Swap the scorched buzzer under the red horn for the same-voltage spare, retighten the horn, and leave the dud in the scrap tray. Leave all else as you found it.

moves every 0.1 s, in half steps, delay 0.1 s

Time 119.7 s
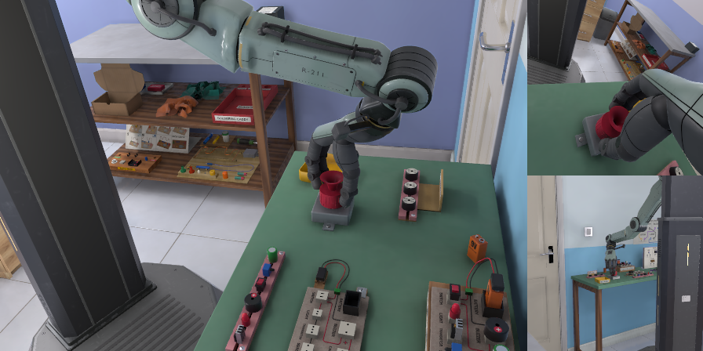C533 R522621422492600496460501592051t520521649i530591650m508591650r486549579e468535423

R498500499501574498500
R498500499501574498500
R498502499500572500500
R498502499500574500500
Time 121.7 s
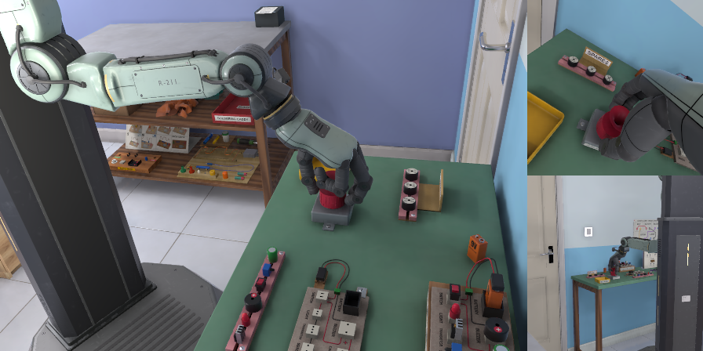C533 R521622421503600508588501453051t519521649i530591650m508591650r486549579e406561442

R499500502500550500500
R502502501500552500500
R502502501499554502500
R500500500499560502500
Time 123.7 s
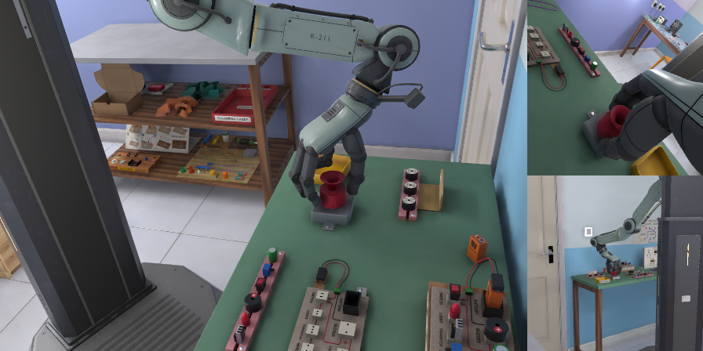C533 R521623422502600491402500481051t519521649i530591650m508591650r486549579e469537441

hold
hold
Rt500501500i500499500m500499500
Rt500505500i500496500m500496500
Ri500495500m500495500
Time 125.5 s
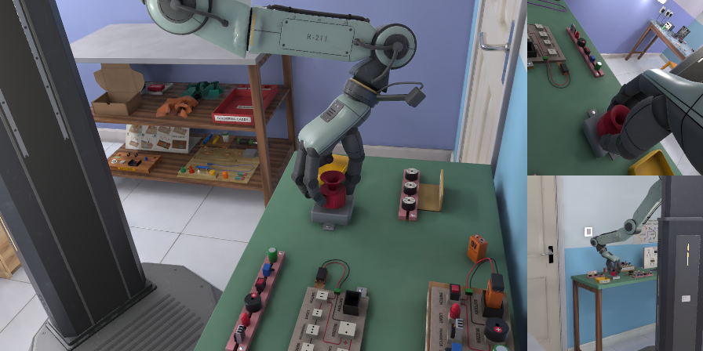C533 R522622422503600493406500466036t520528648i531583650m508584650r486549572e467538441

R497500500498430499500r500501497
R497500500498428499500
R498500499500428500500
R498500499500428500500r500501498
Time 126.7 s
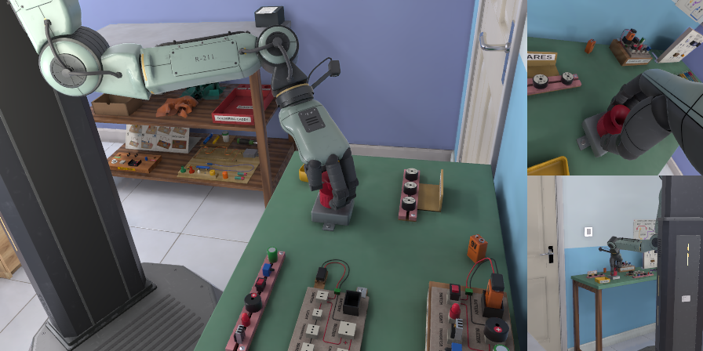C533 R521622422507600503540500408036t520528648i531583650m509584650r486551567e417560443

R501500498501440498500
R500500500501442498500
R500500500501446498500
R500500500501450498500
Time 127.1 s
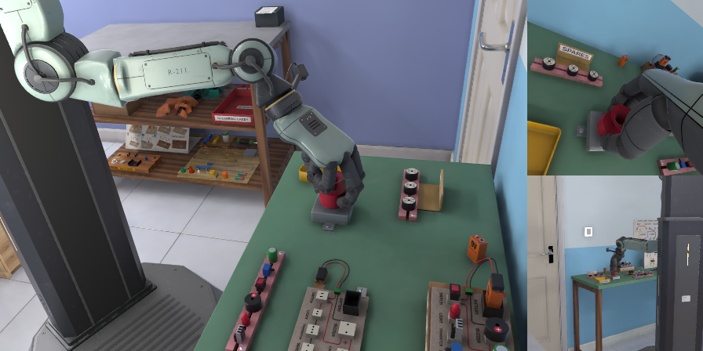C533 R521622421505600506576500435036t520528648i531584650m508584650r486551567e407561442

R502500501501452498500
R502500501501452498500
R500500500500452500500
R503500500500452500500
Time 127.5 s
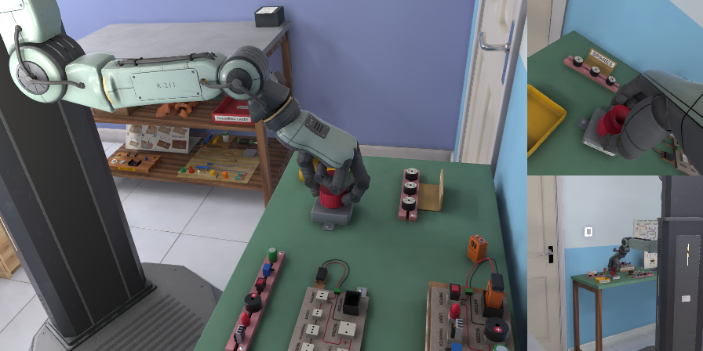C533 R521622421503600508595500468036t519528648i531583650m508584650r486551567e406561442

R503498500500450500500
R502498501501448498500
R502498501501446498500
R502498501500444500500t506540486i497480494
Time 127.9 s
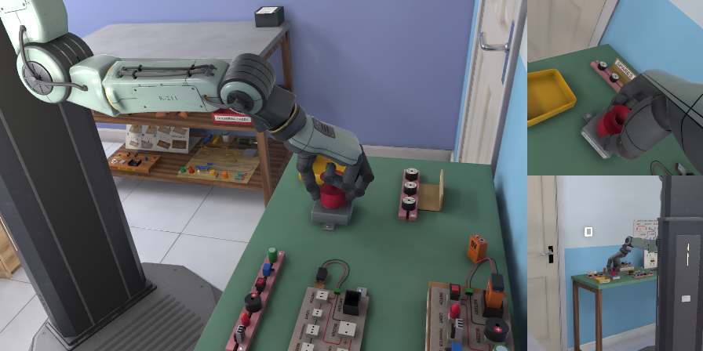C533 R521622422500600508600499506036t519528648i531583650m508584650r486551567e410561440

R502500501500440500500
R503500500502434501500
R502500501500430503500
R502500501499428502500
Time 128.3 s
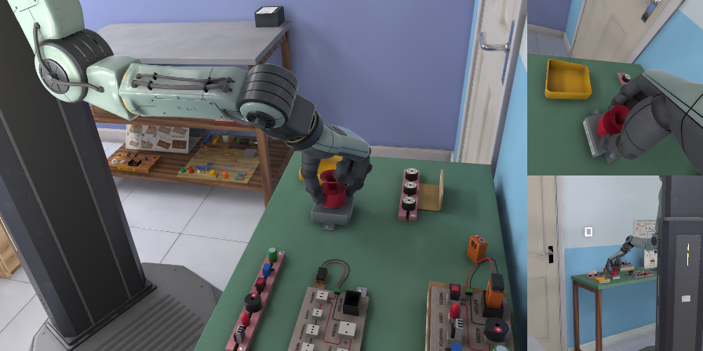C533 R522622421497600508589499545036t520528648i531583650m508584650r486551567e421559434

R502500501502428501500
R500498503502428501500
R500498503500428503500
R500498503499428502500
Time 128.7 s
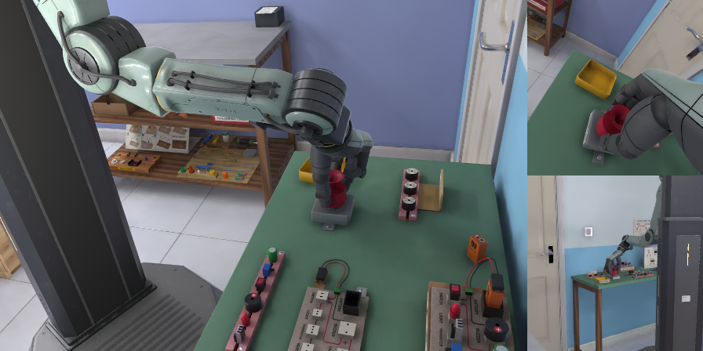C533 R522622421494600504547499589036t521528649i531583650m508583650r486551567e437554426

R500498503499428502500
R500498503500428503500
R499496502500428503500
R499496502499430502500
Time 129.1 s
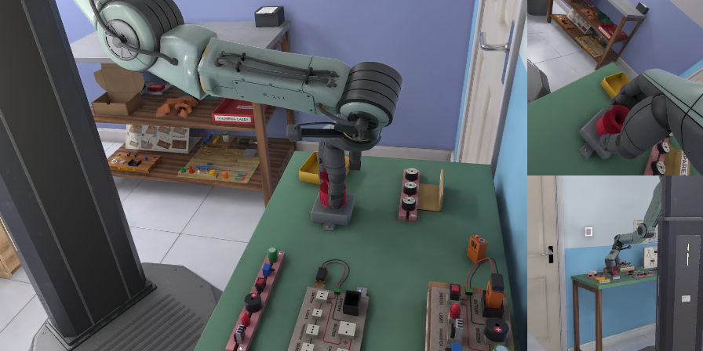C533 R522622421492600500494499600036t521528649i531583650m508583650r486551567e454545422

R499498502499438502500
R499498502499454502500
R499496502499472502500
R498498499499488502500
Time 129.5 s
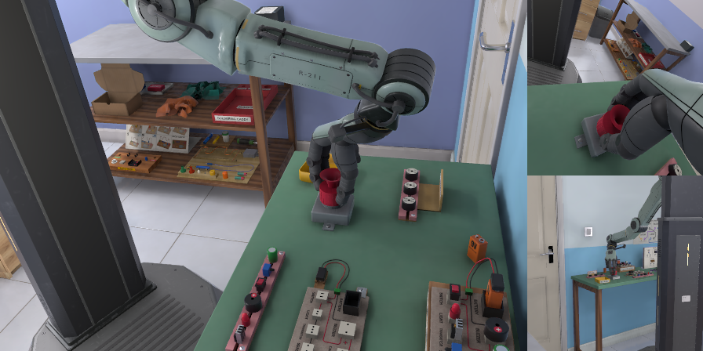C533 R522621422493600497454500589036t521528649i531583650m508583650r486551567e467536422

hold
R500500500
R500500500500500500500t503540486
hold
hold
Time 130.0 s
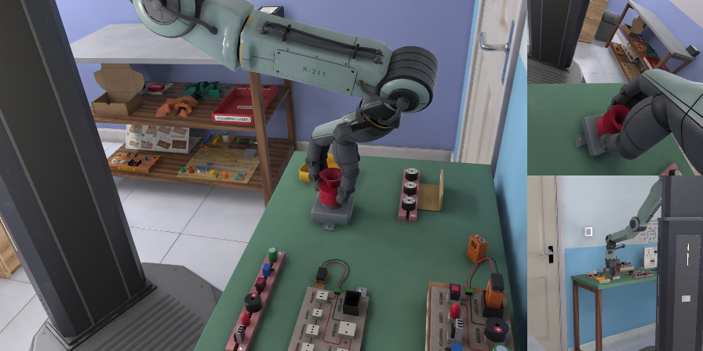C533 R522621422492600496451500587036t521528649i531583650m508583650r486551567e469534422

R500492500
R500486500500502500500
R499478502500510500500
R498470499500518500500
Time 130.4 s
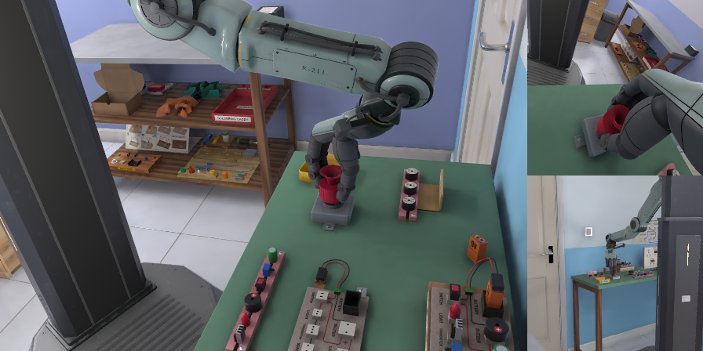C533 R522619422492600496453500588036t521528649i531583650m508583650r486551567e468535423

R497470498500526500500
R498476496500532500500
R498486493498534499500
R497492490498534499500
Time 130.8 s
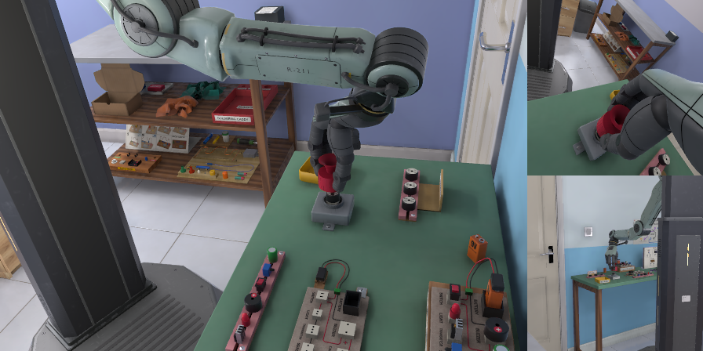C533 R521613421492600497472500596036t521528649i531583650m508583650r486551567e461541422

R498498489500534500500
R497500488501534498500
R495502486500534497500t502540486m499482493
R495502486500534497500
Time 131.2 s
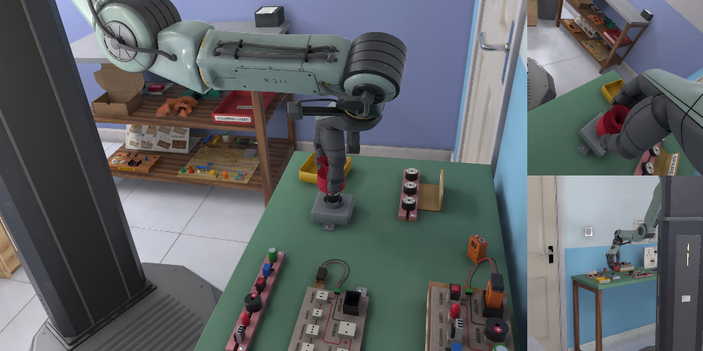C533 R521613419493600499498501600036t521528649i531583650m508583650r486551567e453545422

R495500486498534499500
R495500486500534500500
R497502488501534498500
R497502488501534498500
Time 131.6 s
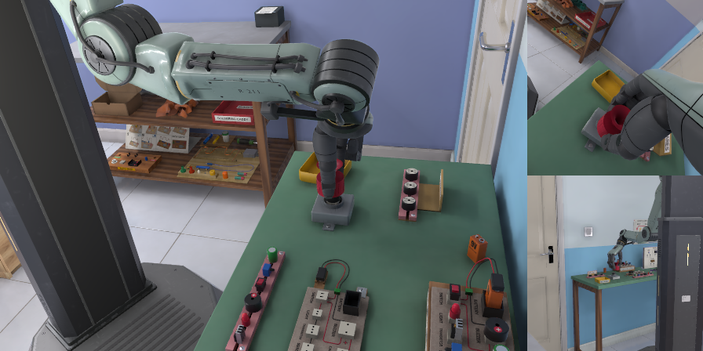C533 R520613416493600500521501598036t519528648i531583650m508584650r486551567e445549422

R496502489500534497500
R495500486498534499500
R495502486500534500500
R497502488500534500500
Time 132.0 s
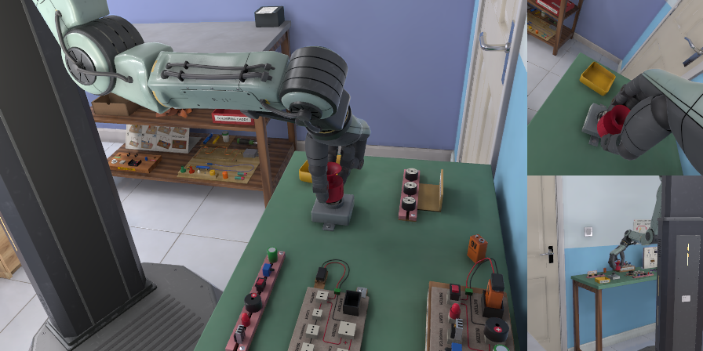C533 R519613413495600502549501587036t519528648i531583650m508584650r486551567e437553424

R497502488501534498500
R495500486501534498500
R495500486500534500500
R497502488500534500500
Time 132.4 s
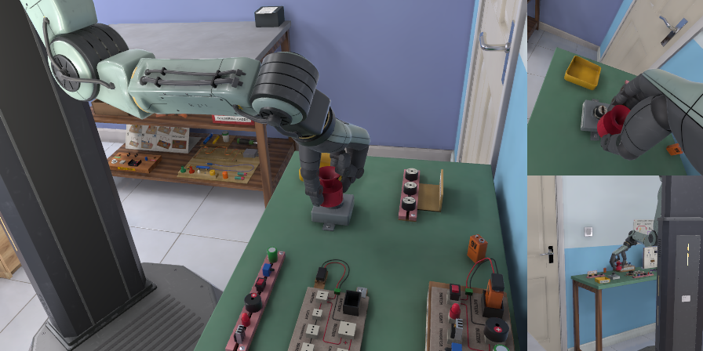C533 R518613410496600505571500571036t519528648i531583650m508584650r486551567e430556426

R496502489500534500500
R497500488500534500500
R495500486500534500500
R494502488502534501500
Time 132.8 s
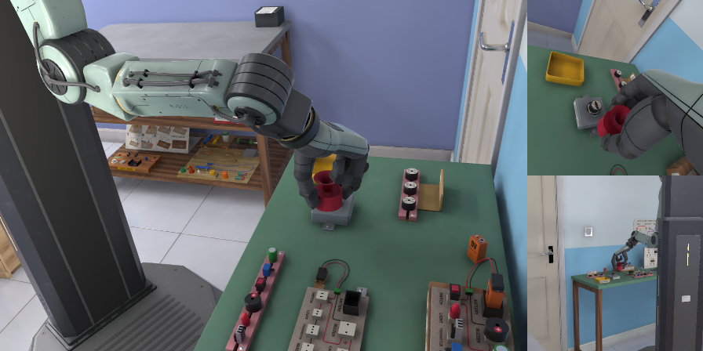C533 R518614407497600506587500550036t519528648i531583650m508584650r486551567e424558429

R496502489502534501500
R497502488500534500500
R495508486500530500500
R494518485502526501500
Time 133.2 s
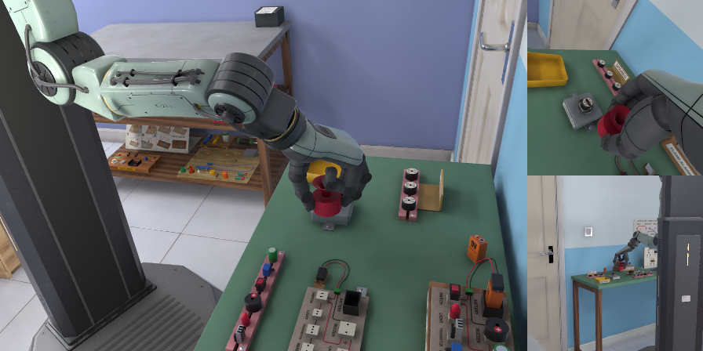C533 R517614405498600508597500526036t519528648i531583650m508584650r486551567e418560433

R495532484500518500500
R495546484500510500500
R495542486
R497528490
